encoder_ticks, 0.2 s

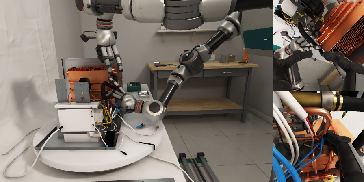R joints 53 -10 -120 31 -32 -75 132, 749 27 228, 98 -13 17, -15 12 98, 5, tips 0 -9 144, 23 5 145, 0 14 147, -23 92 138. L joints 82 13 -67 48 -103 85 -15, 733 60 393, 16 -25 -96, 66 -70 29, 23, tips 0 21 129, 23 -103 129, 0 -20 131, -23 -102 129. Torso joints 841. Base. Camera 475 794 475, 16 -95 -26, -99 -16 -3
2649,1933,685,2405,1688,1191,3553,5,0,-9,144,23,5,145,0,14,147,-23,92,138,2981,2199,1287,2596,881,3012,1873,23,0,21,129,23,-103,129,0,-20,131,-23,-102,129,841,0,0,2048

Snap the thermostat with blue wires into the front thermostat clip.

2652,1936,682,2409,1681,1196,3563,0,0,-7,143,23,5,145,0,10,146,-23,92,138,2981,2198,1287,2593,881,3012,1871,24,0,21,129,23,-103,129,0,-19,131,-23,-103,129,841,0,0,2048
